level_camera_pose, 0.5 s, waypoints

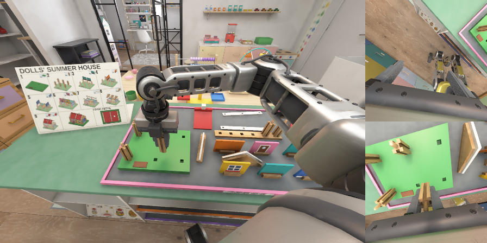R -68 327 258, 1 100 0, 100 -1 -6, 21. L -378 126 -37, 0 100 0, 91 0 42, 110. Base. Head -25 42. Camera 444, 0 67 74, 100 0 0
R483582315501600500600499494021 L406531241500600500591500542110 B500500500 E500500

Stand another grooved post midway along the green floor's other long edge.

R474588312500600500600500494000
